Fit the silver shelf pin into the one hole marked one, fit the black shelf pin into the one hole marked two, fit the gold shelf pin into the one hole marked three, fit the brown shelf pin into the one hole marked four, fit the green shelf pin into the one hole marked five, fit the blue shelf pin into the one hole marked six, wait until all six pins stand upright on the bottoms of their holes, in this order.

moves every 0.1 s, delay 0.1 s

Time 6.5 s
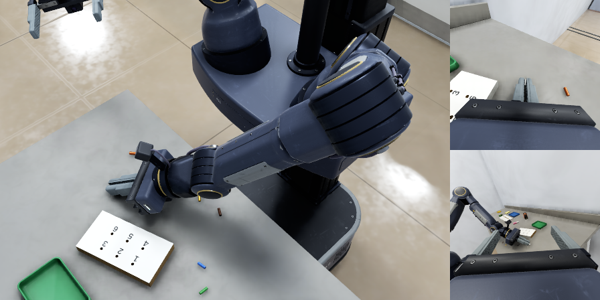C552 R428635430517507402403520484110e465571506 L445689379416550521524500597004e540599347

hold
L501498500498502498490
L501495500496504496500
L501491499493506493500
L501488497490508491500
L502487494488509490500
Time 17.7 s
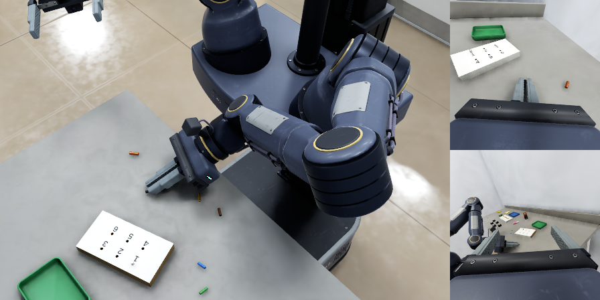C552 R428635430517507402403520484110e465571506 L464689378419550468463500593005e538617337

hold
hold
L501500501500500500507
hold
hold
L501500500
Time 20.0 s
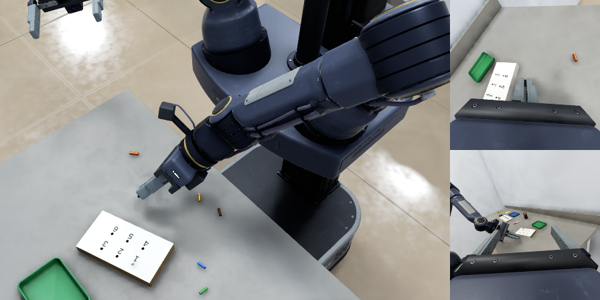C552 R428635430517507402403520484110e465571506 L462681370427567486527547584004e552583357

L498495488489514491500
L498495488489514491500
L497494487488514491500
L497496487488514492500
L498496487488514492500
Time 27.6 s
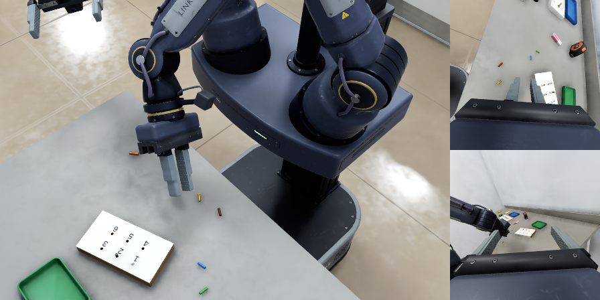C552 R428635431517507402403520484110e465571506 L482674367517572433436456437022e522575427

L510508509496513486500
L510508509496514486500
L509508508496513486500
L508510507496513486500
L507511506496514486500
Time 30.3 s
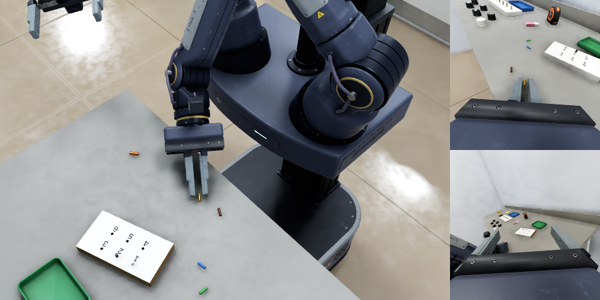C552 R428635431517507402403520484110e465571506 L488689374509550414401500490009e511589444

L501500500500500500497
hold
hold
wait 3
L501498499502498502500
L501495499504496504500
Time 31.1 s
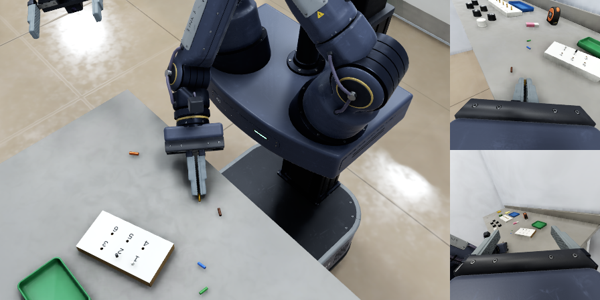C552 R428635431517507402403520484110e465571506 L488689374509550414401500490004e511590444

L499491498508493508500
L497489497510491510500
L494488494511490512500
L492488493512489512500
L489488492512489512500
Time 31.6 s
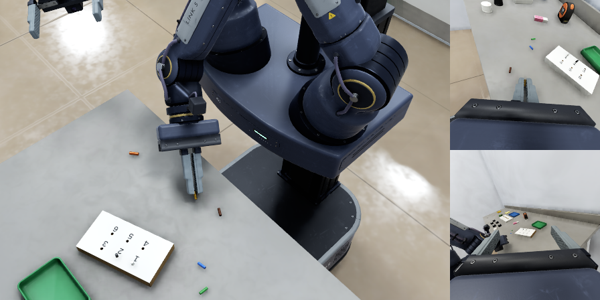C552 R428635431517507402403520484110e465571506 L486684373511565424404487475004e516581434

L488489491512489512500
L486490489512490512500
L484490488512490512500
L483491488511489512500
L483492487511489512500
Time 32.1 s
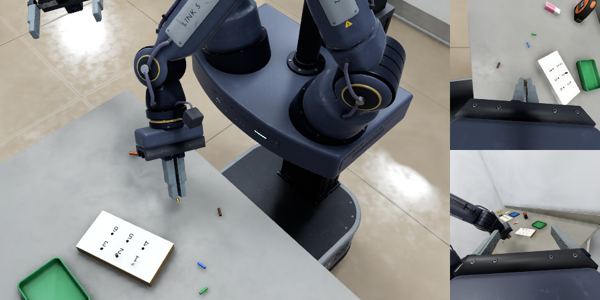C552 R428635431517507402403520484110e465571506 L478679367508582443415476453004e523573416

L482493486512490512500
L481494486512490512500
L480494486511489513500
L480495485511489513500
L481497486512490512500
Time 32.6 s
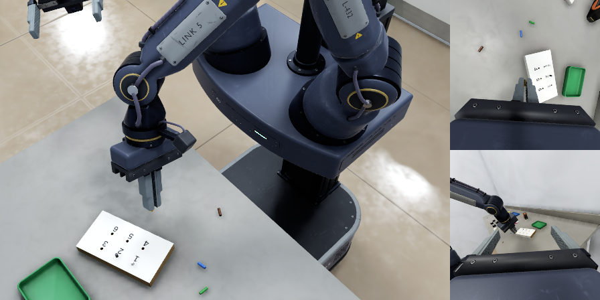C552 R428635431517507402403520484110e465571506 L467676360499592462433471432004e526572402

L482498485512490512500
L482498486512490513500
L482499487512490513500
L483501487512489512500
L485502487512489512500
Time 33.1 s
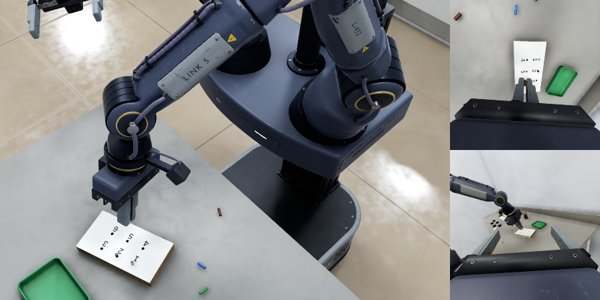C552 R428635431517507402403520484110e465571506 L457675353483597481453475415004e528574389

L486503489512489512500
L487504490512489513500
L490506492511490512500
L492507493511490512500
L494508495512490512500e508508479
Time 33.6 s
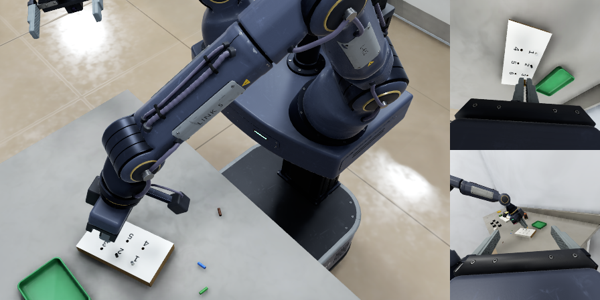C552 R428635431517507402403520484110e465571506 L450678347465594496475487404004e530578377

L497509496511490512500
L499508498509492510500
L500505499506495507500
L501502500503498503500
L501500500501499501500
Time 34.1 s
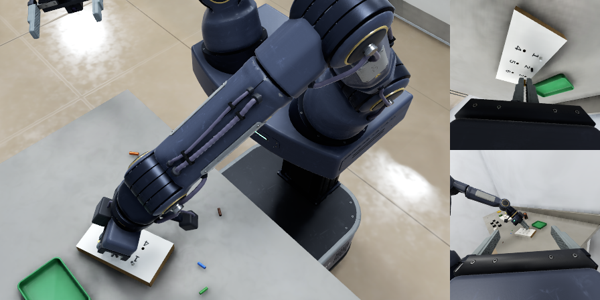C552 R428635430517507402403520484110e465571506 L449682346450587505489500401004e534582367

hold
hold
hold
L501502500499500500500
L500505500499500501500
L500506500
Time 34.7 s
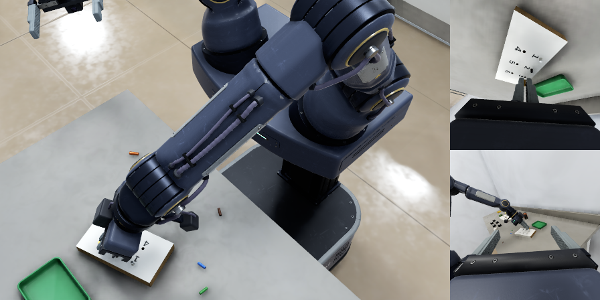C552 R428635431517507402403520484110e465571506 L449683346450587504490499400004e534582366

L501504500
L501503500
L501503500
hold
hold
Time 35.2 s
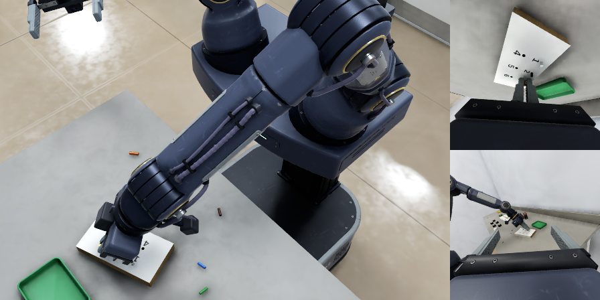C552 R428635431517507402403520484110e465571506 L448685345449586504490499401004e533583365

hold
L501499501500500500505
hold
hold
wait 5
L502496500498502498500
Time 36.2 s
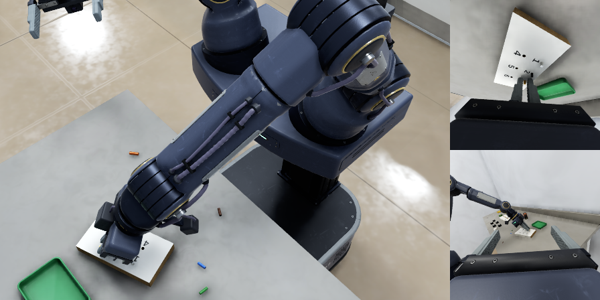C552 R428635430517507402403520484110e465571506 L448685346450586505490499401009e533583365

L502493500496504496503
L504487501493506492500
L507484502490508489504
L510483503489509488500
L512485504489509488505
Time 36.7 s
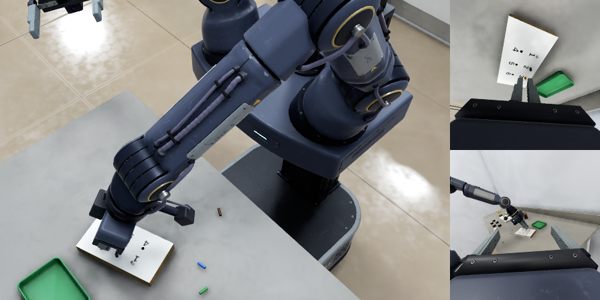C552 R428635431517507402403520484110e465571506 L450680346461592499480490403013e531580372

L515487505489510487500
L518488506489510487500
L521489508489510487500
L522491509489509487503
L523493509489509487500
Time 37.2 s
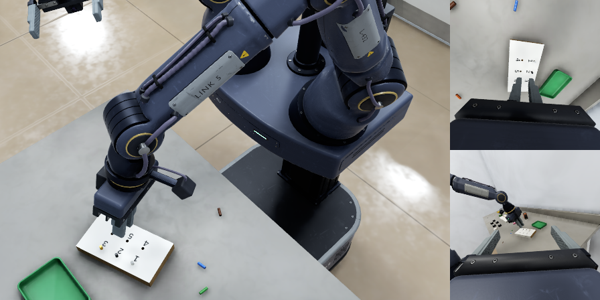C552 R428635431517507402403520484110e465571506 L459674349481597485459478411017e530575384

L525495509489509487500
L526496510489509488500
L526497511489510487500
L527499511489510487500
L527501511489509487503e499496524
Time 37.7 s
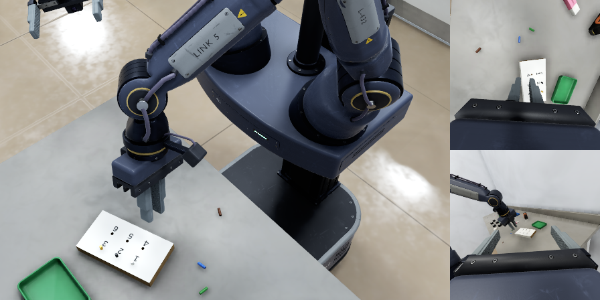C552 R428635431517507402403520484110e465571506 L471672354499594467439473425017e531571395

L527502511489509487500e498497525
L526503511489509488505e497498523
L526505511489510487500e496499523
L525506511490510487500e493502523
L523507510490509487500
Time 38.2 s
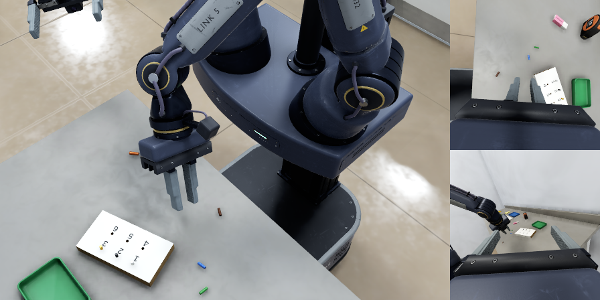C552 R428635431517507402403520484110e465571506 L484674360512585448422476442022e531569407

L522508509489509488500
L521510509489509487500
L519511508489510487500
L515513507489510487500
L513513506489509488500
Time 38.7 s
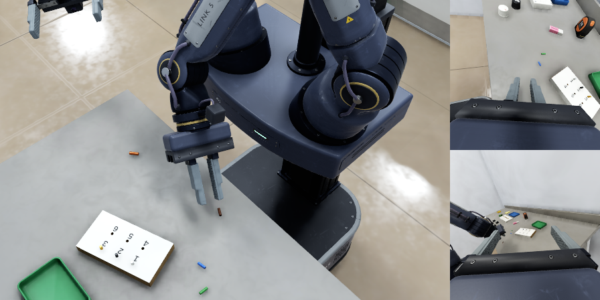C552 R428635431517507402403520484110e465571506 L494679364519569430409486461022e524573420

L511515505489509488500
L508515503490509489500
L504512502492507491500
L502508501495505494500
L501504501498502497500
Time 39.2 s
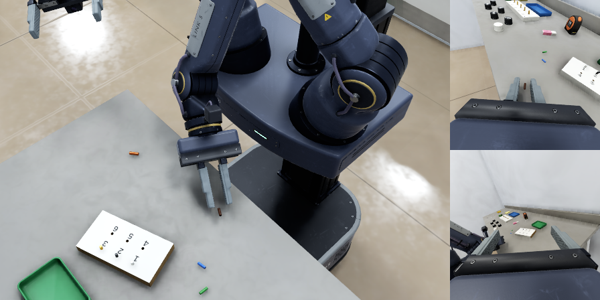C552 R428635431517507402403520484110e465571506 L498686366520551416403498476022e513584435

hold
L501500500500500500500
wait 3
L501501499500500500497
L501502499
L500504499
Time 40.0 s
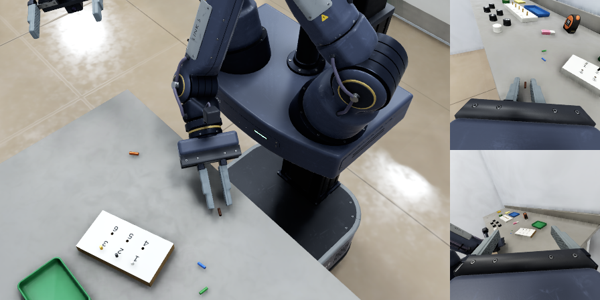C552 R428635431517507402403520484110e465571506 L498687366520550416403500478022e511586436

L500505500
L500505500500500500497
L501503500
hold
hold
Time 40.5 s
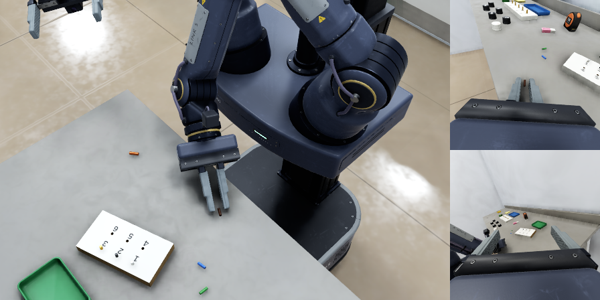C552 R428635431517507402403520484110e465571506 L497689366520550416403500477016e509588437

L502500500500500500497
hold
L501500500500500500497
hold
L501500500500500500497
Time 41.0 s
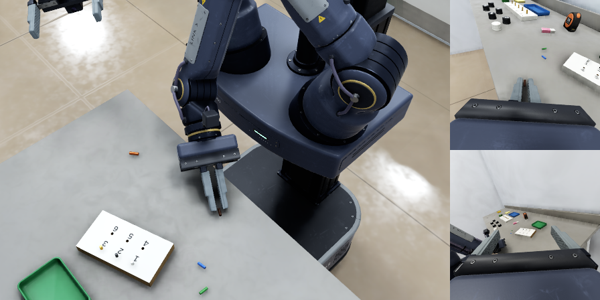C552 R428635431517507402403520484110e465571506 L497689366519550415403500478010e509588437

hold
L502500500500500500497
hold
hold
L501500500501500500507
hold
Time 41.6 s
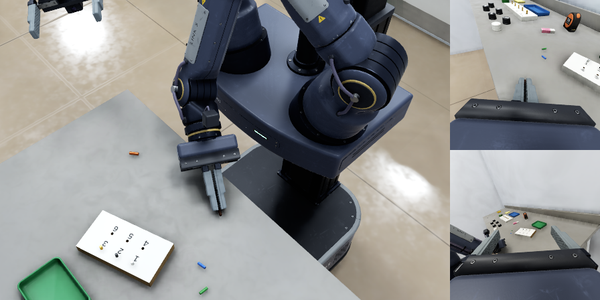C552 R428635431517507402403520484110e465571506 L497689366519549415403500478004e509588437

hold
hold
hold
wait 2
L501499500501498503490
L501497499502496506500
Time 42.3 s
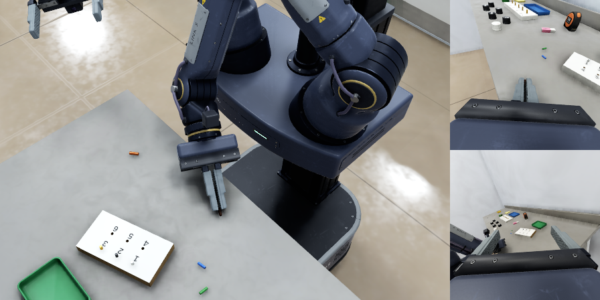C552 R428635431517507402403520484110e465571506 L497689366520550416403501478004e509588437

L500493498504492509500
L499490498505489512500
L497490497506488514500
L495490496506488514500
L494490495506487514500
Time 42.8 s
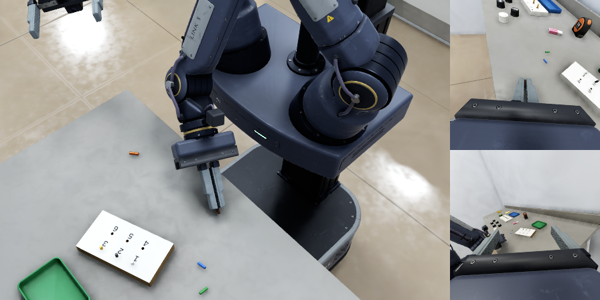C552 R428635431517507402403520484110e465571506 L496686366522559423408486463004e514582430

L493490494506487514500
L491491494506488514500
L491492494506488514500
L489493493507488515500
L489493492507488515500
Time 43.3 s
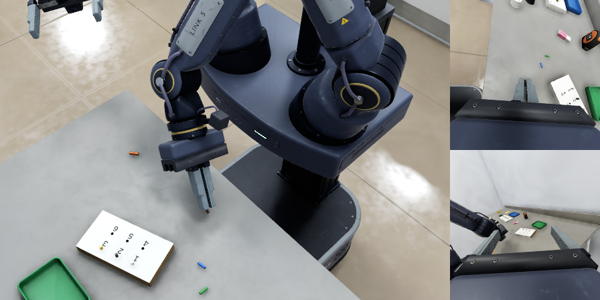C552 R428635431517507402403520484110e465571506 L492681363521573435424470442004e521575420

L488493492506488515500
L488494492506488514500
L487494491506488514500
L487495491507487514500
L487496491506488514500
